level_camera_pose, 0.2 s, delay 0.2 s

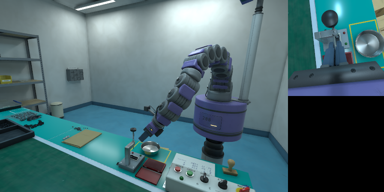R -3 361 645, -55 78 28, 46 0 89, 7. Base. Camera 520, 0 21 98, 100 -1 0
R499590411445578528546500589007 B500500500

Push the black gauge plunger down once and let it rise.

R491571416469593517546500589004
